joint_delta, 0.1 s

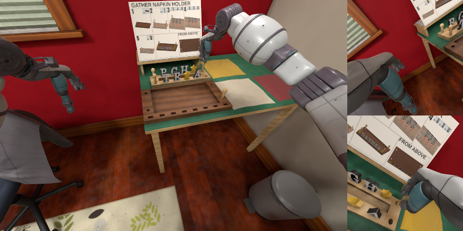R joints 108 44 -54 72 57 -72 21, 978 -383 117, 0 0 -100, 100 0 0, 14, tips 22 38 153, 30 71 154, 5 73 155. L joints 82 49 -27 120 48 -98 40, 731 279 135, 0 0 -100, -100 0 0, 119, tips 22 14 152, 30 -130 154, 6 -130 154. Torso joints 273. Base. Camera 257 -18 460, 65 -15 -75, -23 -97 0

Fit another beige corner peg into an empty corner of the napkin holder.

R492534499562508484529486t500509498i500497499m500495498 L500500500500500500500500 B500500500
